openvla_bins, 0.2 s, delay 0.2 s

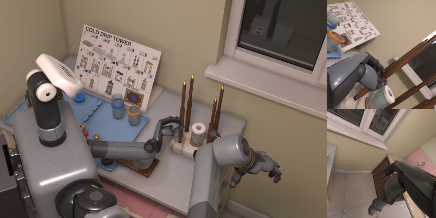R 250 194 1262, -3 69 72, 92 -27 30, 96, tips 17 -13 122, 29 106 123, 6 107 125, -18 107 121. L 68 63 1855, 94 -24 24, 34 71 -61, 13, tips 17 -32 123, 25 -62 125, 6 -61 125, -14 -43 57. Base. Camera 2315, 3 -69 -72

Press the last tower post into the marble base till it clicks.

128 128 128 128 128 128 255 128 128 128 128 128 128 128 128 128 128 128 128 127 131 130 128 128 128 0 127 128 128 128 128 128 128 128 128 128 128 128 128 128 128
